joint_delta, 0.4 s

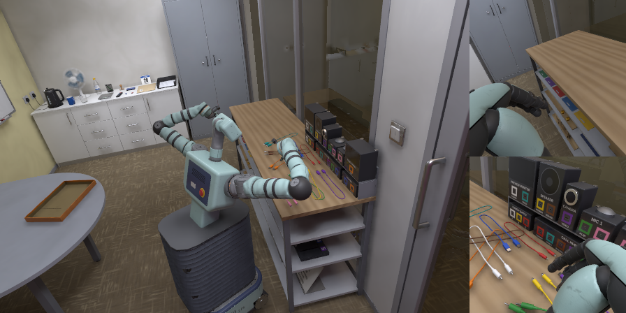R joints 102 106 -54 139 -103 61 -111, 465 -171 194, 4 56 -82, 100 -7 0, 50, tips 13 -3 105, 12 82 105, 5 36 62. L joints 93 138 -43 134 -110 87 -101, 428 404 252, 45 -25 -85, -48 -88 0, 81, tips 13 10 103, 18 -89 104, 3 -90 105. Torso joints 97. Base. Camera -486 -1189 1013, 45 74 -49, 81 -58 -13

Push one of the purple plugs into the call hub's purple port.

R499505500501504496498499t500500500i500499500m500500500 L501501503502501502501500i500500500m500500500 B536569429
